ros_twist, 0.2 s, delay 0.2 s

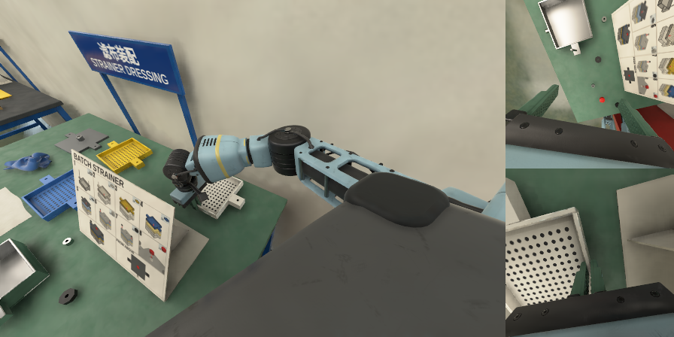R 543 -42 39, 0 1 -100, -50 87 1, 6. L 422 386 376, 0 0 -100, 0 -100 0, 110. Base. Head -32 46. Camera 145 -42 583, 59 -36 -72, -52 -85 0

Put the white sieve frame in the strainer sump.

right_twist: {linear: {x: 0.000, y: 0.000, z: 0.030}, angular: {x: 0.00, y: 0.00, z: 0.00}}
right_gripper: {position: 0.000}
left_twist: {linear: {x: 0.000, y: 0.000, z: 0.000}, angular: {x: 0.00, y: 0.00, z: 0.00}}
left_gripper: {position: 0.110}
cmd_vel: {linear: {x: 0.000, y: 0.000}, angular: {z: 0.00}}
head: {pan: 0.00, tilt: 0.00}
